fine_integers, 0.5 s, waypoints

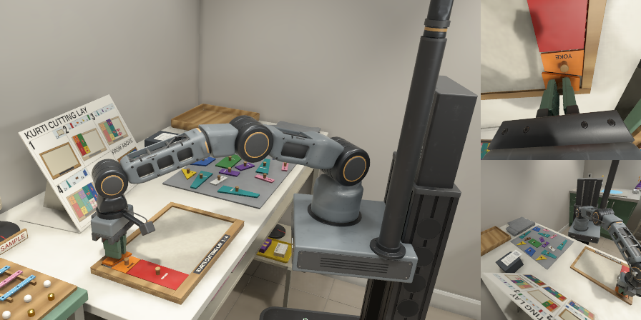R 606 317 42, 0 0 -100, 20 98 -1, 10. Base. Camera 255 1140 651, 7 -92 -39, -99 -10 5
60561,31685,4153,-3142,-31215,83,1033,0,0,0

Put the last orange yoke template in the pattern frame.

60697,32192,3524,-3141,-31217,81,34,0,0,0
